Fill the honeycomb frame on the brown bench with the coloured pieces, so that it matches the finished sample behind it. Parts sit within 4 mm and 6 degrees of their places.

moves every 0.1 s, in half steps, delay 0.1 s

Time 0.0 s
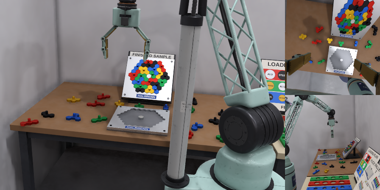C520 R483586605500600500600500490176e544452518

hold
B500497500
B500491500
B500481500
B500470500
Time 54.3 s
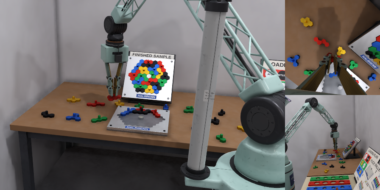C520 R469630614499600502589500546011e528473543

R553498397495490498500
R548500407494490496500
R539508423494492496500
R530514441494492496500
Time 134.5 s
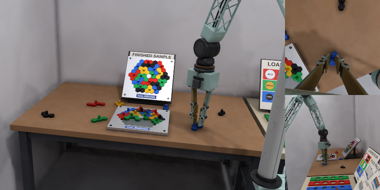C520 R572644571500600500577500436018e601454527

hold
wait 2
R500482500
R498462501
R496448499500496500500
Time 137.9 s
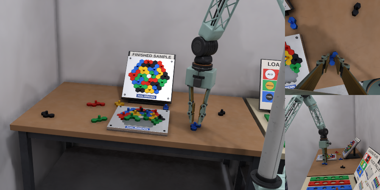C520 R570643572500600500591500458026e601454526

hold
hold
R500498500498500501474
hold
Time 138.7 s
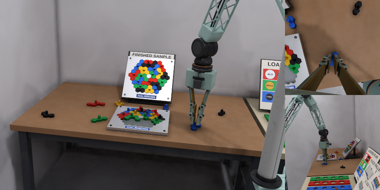C520 R570644572500600500591500458011e600455527

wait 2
R500482500
R500462500
R496448499500496500500
R487450500500488500500
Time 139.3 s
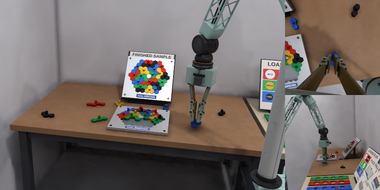C520 R570639572500600500591500458011e602453525

R473456501497474499500
R458466502497462499500
R441482502500448500500
R429492502500436500500
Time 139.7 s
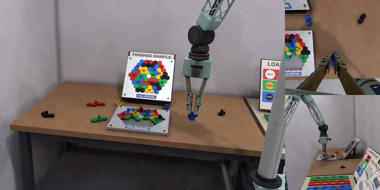C520 R563631572501600500598499478011e603449519

R420498501501426502500
R416500502499422503500
R413500501499420503500
R414502503499420504500
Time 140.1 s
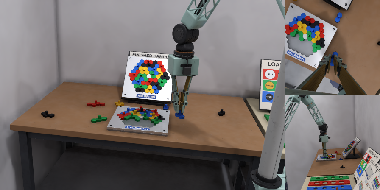C520 R547630572501600500595499531011e595452518

R413500501501422504500
R414502503501422504500
R413500501501420502500
R415500500499420503500
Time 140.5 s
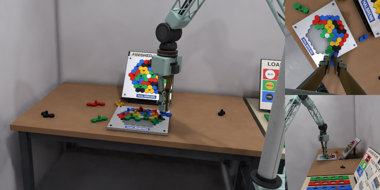C520 R529630572502600500563499578011e585457518

R415500500499422504500
R414500503499422504500
R416502502499420504500
R415500500499420503500
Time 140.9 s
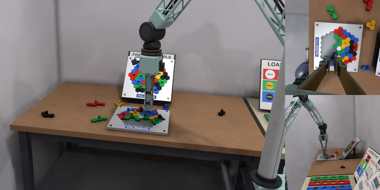C520 R511630573501600500511500599011e575462518

R420500501501426504500
R424502501501432504500
R439510500501442504500
R452516502499456504500
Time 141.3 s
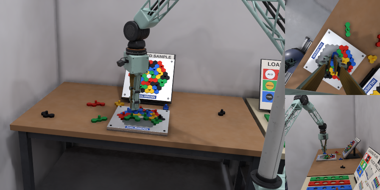C520 R495630573501600500460501592011e566469518

R470516500499472504500
R484512502501484502500
R494506500
hold
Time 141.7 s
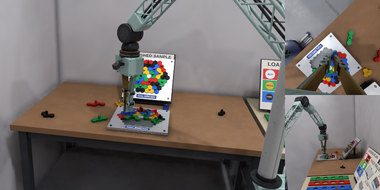C520 R489633573501600500443501582011e561473519

R502502499501500502500
R502500499
hold
hold
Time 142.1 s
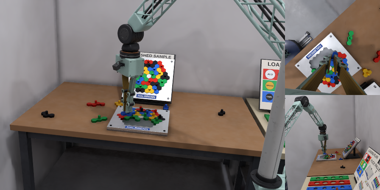C520 R490634573500600500443500582011e562473518

hold
R500502500
R500506500
R500510500
R500512500
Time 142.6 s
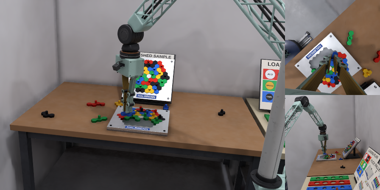C520 R489634573500600500443500582011e561473519

R500512500
R500512500
R500512500
R500512500
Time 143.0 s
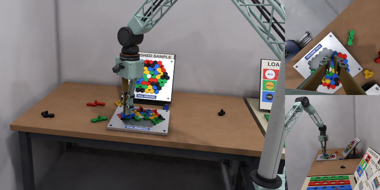C520 R489637573500600500443500582011e560474519

R500512500
R500510500
R500510500
R500510500
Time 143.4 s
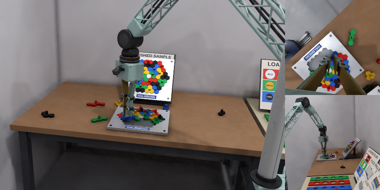C520 R489639573500600500443500582011e560475520

R500512500
R499510503
R499508503
R501506502
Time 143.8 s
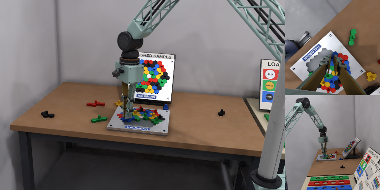C520 R489641573500600500443500582011e559476521

R501504502500500500500
hold
hold
R500502500500500500510
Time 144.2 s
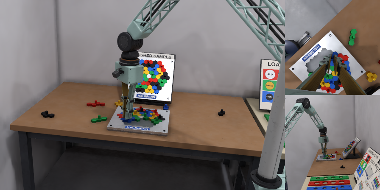C520 R489642573500600500443500582011e558477521

R500502500500500500508
hold
hold
hold
hold
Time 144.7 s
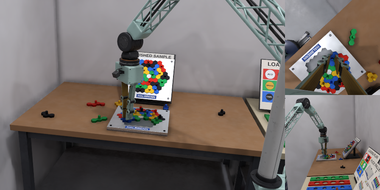C520 R489642573500600500443500582021e558477521

hold
hold
hold
R500484500
R500468500
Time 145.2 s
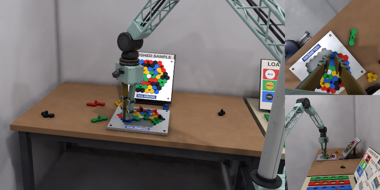C520 R489642573500600500443500582019e558477521

R500454500
R500456500
R502464499
R500474500
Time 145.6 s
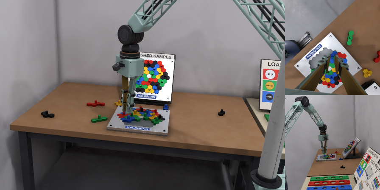C520 R489633573499600500443500582019e561473519

R501488502
hold
R500500500
hold
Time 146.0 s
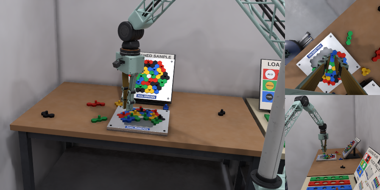C520 R490631573500600500443500582019e563472518

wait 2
B500503500
B500513500
B500528500
B501542500
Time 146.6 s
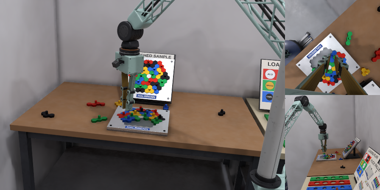C520 R488631573499600500443500582019e561472518

B501552500
B500557500
B500558500
B501555501
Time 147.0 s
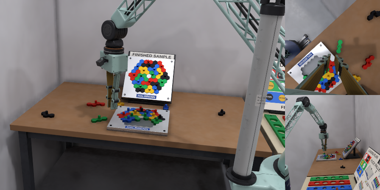C520 R468631575499600500443500582019e542472520

B501546500
B501534500
B500519500
hold
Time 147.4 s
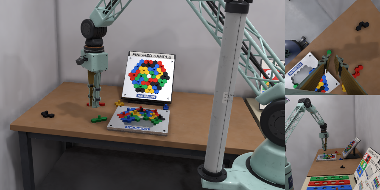C520 R449631577500600500443501582019e521472522

hold
hold
hold
hold
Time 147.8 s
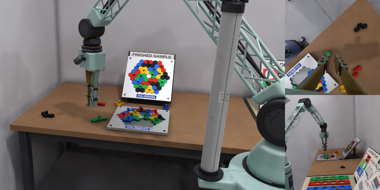C520 R447631577500600500443500582019e520472523

hold
R499500509500504500507
R497502522500512500500
R491504548500526500500
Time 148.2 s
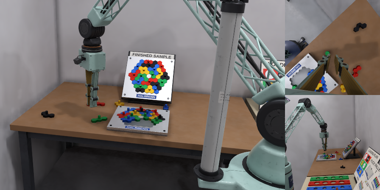C520 R447631578500600500445500583019e520472523

R487504572500538500500
R484506599500552500500
R480508619500562500500
R477510629501568502500
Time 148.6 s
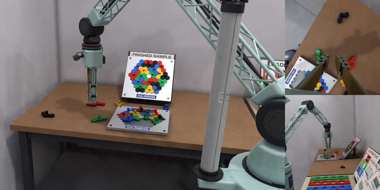C520 R444632595500600499472501596026e519478531

R478510626503566501500
R482508606504556501500
R487506583505544502500
R491506554505528502500
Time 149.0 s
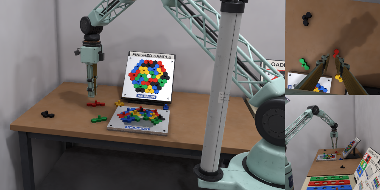C520 R440633618501600498515502599026e516494545

R496502531505516502500
R496502512
hold
hold
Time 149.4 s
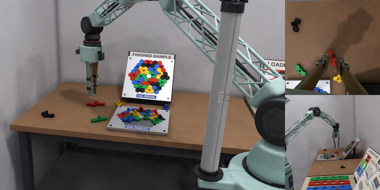C520 R439634624500600499526501597026e515499549

hold
R506514498
R512526498
R516532497
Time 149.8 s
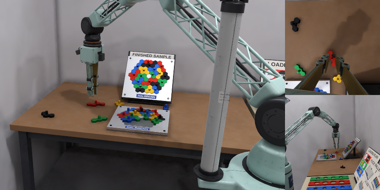C520 R440635624500600500526500597026e515498549

R515528495
R509526497
R506528498
R502522499
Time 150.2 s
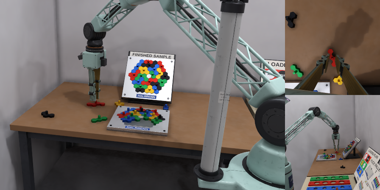C520 R443641623500600500526500597026e516499550

R500514500
R498506501
hold
R500500500500500500474
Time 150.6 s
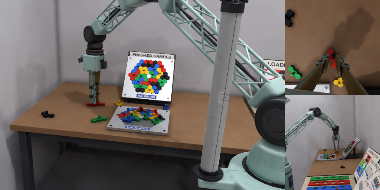C520 R443644623500600500526500597026e515500551

hold
hold
hold
hold
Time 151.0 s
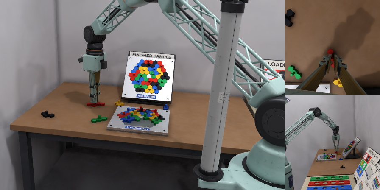C520 R443644623500600500526500597011e515500551

hold
R500482500
R500462500
R507446495
R515448488
R531458474
